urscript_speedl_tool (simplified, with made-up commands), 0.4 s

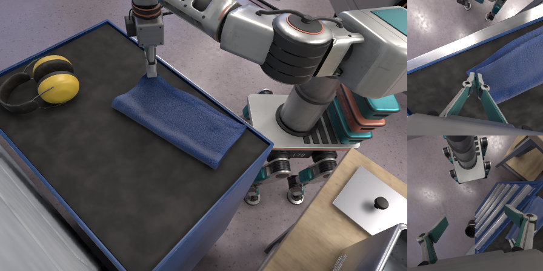R 219 413 776, 0 100 0, 5 0 -100, 144. L -86 586 594, 0 100 -1, 26 -1 -97, 4. Camera 1596, 8 83 55, 100 -10 0

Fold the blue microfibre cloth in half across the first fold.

right: speedl(in_tool([0.000, 0.000, 0.000, 0.00, 0.00, 0.00]), a=5)
right: rq_move(0)
left: speedl(in_tool([-0.001, -0.005, 0.026, 0.00, 0.00, 0.00]), a=5)
left: rq_move(192)
